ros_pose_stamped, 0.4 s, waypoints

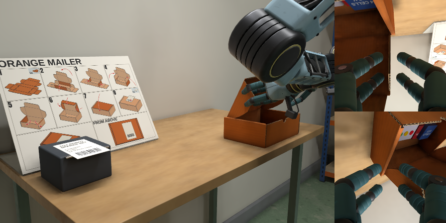R 421 -196 895, 53 55 -64, -25 83 51, 25, tips 18 -20 131, 19 21 131, -19 21 131, -19 -21 131. L 423 49 924, 91 -13 -39, 17 98 7, 19, tips 19 17 131, 19 -18 130, -19 -17 131, -19 18 130. Base. Camera -28 841 1057, 70 -69 -19, -70 -71 -1
right_pose: {position: {x: 0.4207, y: -0.1958, z: 0.8948}, orientation: {x: -0.036, y: 0.905, z: 0.293, w: 0.307}}
right_gripper: {position: 0.0247}
right_thumb: {thumb_x: 0.0185, thumb_y: -0.0201, thumb_z: 0.1314}
right_index: {index_x: 0.0186, index_y: 0.0208, index_z: 0.1311}
right_middle: {middle_x: -0.0186, middle_y: 0.0205, middle_z: 0.1308}
right_ring: {ring_x: -0.0186, ring_y: -0.0207, ring_z: 0.1307}
left_pose: {position: {x: 0.4228, y: 0.0486, z: 0.9237}, orientation: {x: 0.089, y: 0.828, z: -0.016, w: 0.553}}
left_gripper: {position: 0.0192}
left_thumb: {thumb_x: 0.0187, thumb_y: 0.0173, thumb_z: 0.1308}
left_index: {index_x: 0.0186, index_y: -0.0181, index_z: 0.1303}
left_middle: {middle_x: -0.0186, middle_y: -0.0174, middle_z: 0.1305}
left_ring: {ring_x: -0.0186, ring_y: 0.0179, ring_z: 0.1303}
base: {forward: 0.0000, left: 0.0000, turn_left: 0.000}

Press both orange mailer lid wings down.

right_pose: {position: {x: 0.4202, y: -0.1919, z: 0.8942}, orientation: {x: -0.031, y: 0.906, z: 0.293, w: 0.304}}
right_gripper: {position: 0.0251}
right_thumb: {thumb_x: 0.0185, thumb_y: -0.0203, thumb_z: 0.1315}
right_index: {index_x: 0.0186, index_y: 0.0211, index_z: 0.1312}
right_middle: {middle_x: -0.0186, middle_y: 0.0208, middle_z: 0.1308}
right_ring: {ring_x: -0.0186, ring_y: -0.0210, ring_z: 0.1308}
left_pose: {position: {x: 0.4351, y: 0.0468, z: 0.9192}, orientation: {x: 0.090, y: 0.829, z: -0.017, w: 0.552}}
left_gripper: {position: 0.0185}
left_thumb: {thumb_x: 0.0187, thumb_y: 0.0174, thumb_z: 0.1313}
left_index: {index_x: 0.0186, index_y: -0.0175, index_z: 0.1315}
left_middle: {middle_x: -0.0186, middle_y: -0.0168, middle_z: 0.1318}
left_ring: {ring_x: -0.0186, ring_y: 0.0173, ring_z: 0.1316}
base: {forward: 0.0000, left: -0.0001, turn_left: 0.000}
